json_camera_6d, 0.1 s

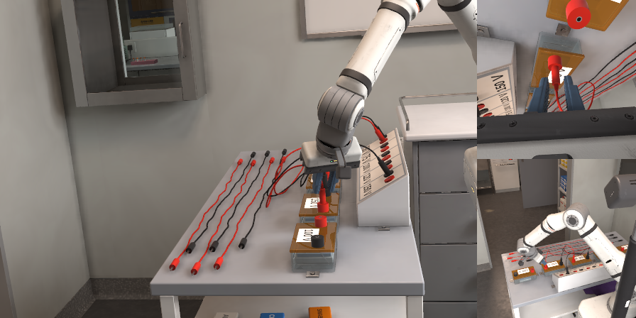R 178 56 1378, -4 66 75, -98 12 -16, 21. Camera 516, -9 -97 -25
{"arm": {"position": [0.178, 0.056, 1.378], "rotation": [0.196, 0.741, -0.642, -0.980, 0.120, -0.161], "gripper": 0.021}}

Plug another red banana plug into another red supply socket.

{"arm": {"position": [0.174, 0.013, 1.368], "rotation": [0.284, 0.689, -0.667, -0.955, 0.142, -0.260], "gripper": 0.021}}
